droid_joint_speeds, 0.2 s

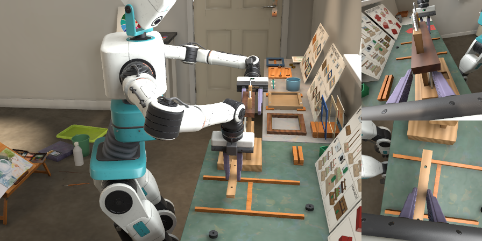R joints 99 83 -115 129 -93 65 -28, 336 -291 87, 6 21 -97, 96 -29 0, 25. L joints 70 39 -77 73 135 -73 95, 489 57 168, -24 -83 -50, -96 27 0, 50. Torso joints 345. Base. Camera 62 -1485 796, 8 92 -38, 99 -11 -4

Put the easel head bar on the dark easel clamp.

[0.11, -0.23, 0.17, 0.16, 0.10, 0.16, 0.38, 1.00, 0.00, 0.00, 0.00, 0.00, 0.00, 0.00, 0.00, 0.61, 0.000, 0.000, 0.000, 0.00]
